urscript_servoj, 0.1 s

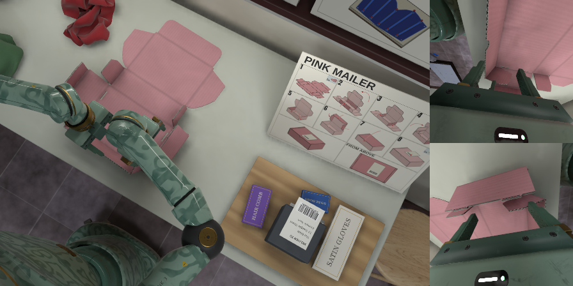R joints 83 17 -78 92 110 -118 27, 500 -38 96, 10 0 -100, -99 9 -10, 110. L joints 90 33 -86 106 116 -89 3, 454 58 110, -2 -30 -95, 100 -8 1, 70. Torso joints 315. Base. Camera 381 -339 1135, 20 14 -97, 52 -86 -1
servoj([1.4505, 0.2906, -1.3655, 1.6012, 1.9265, -2.0582, 0.4709]) # right
rq_move(1) # right
servoj([1.5670, 0.5713, -1.5079, 1.8456, 2.0181, -1.5566, 0.0596]) # left
rq_move(93) # left
set_torso([0.315])
set_base([0.000, 0.000, 0.0000])

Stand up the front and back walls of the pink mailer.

servoj([1.4332, 0.2934, -1.3721, 1.6140, 1.8775, -2.0472, 0.4709]) # right
rq_move(0) # right
servoj([1.5943, 0.5784, -1.5386, 1.9136, 2.0190, -1.5838, 0.1359]) # left
set_base([0.000, 0.000, -0.0001])
